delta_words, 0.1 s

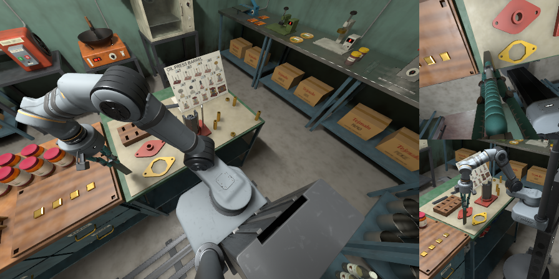R -415 549 253, -3 100 3, 46 -2 89, 20. Base. Camera 746, 0 83 55, 100 0 0

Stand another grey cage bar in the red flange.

R right 10 up 4 away 11 cw 6 close 11 B500500500
